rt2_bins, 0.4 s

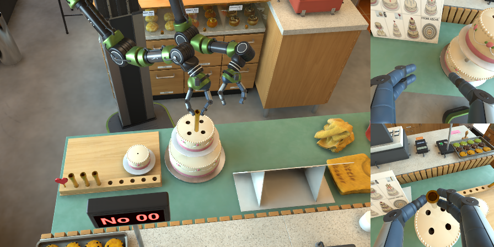R 729 118 1177, 65 -31 -69, -42 -91 1, 16, tips 0 -17 145, 12 17 147, -12 15 146. L 602 352 1017, 65 -17 -74, -26 -97 0, 64, tips 0 41 146, 12 -40 147, -12 -40 147. Base. Camera 1521 -235 2169, -59 22 -78, 36 93 -1

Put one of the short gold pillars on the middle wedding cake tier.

0 129 139 117 128 128 131 251 128 128 128 128 128 128 128 128 128 128 128 128 128 128 128 126 128 128 128 128 128 128 128 128 128 128 128 128
